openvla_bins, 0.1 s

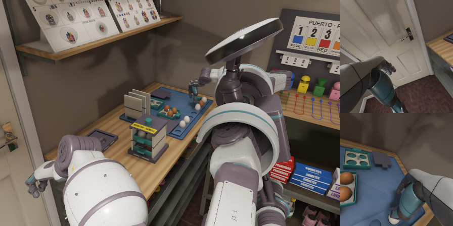R 166 -110 1839, -6 86 51, -33 -50 80, 32, tips 21 22 153, 21 94 154, 9 54 92. L -338 252 769, -7 86 51, 96 20 -22, 119, tips 22 14 152, 30 -130 154, 6 -130 154. Base. Camera 931, 5 -86 -51

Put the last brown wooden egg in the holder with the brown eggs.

141 125 136 128 128 128 69 128 128 128 128 128 128 128 128 128 128 128 128 128 128 128 255 128 128 128 128 128 128 128 128 128 128 128 128
